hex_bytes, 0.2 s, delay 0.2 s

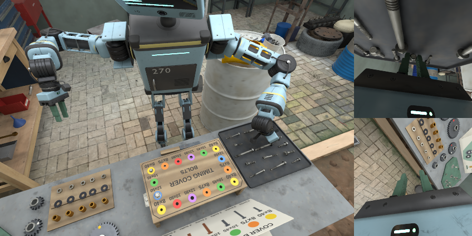R -514 572 494, 5 90 -42, -7 -42 -90, 33. L 507 813 531, 62 77 14, -21 -1 98, 19. Base. Camera 838, -2 77 64, 100 2 0

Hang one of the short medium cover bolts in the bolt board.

800800800800800800B367837D75E680A8C97C7FFC800800800
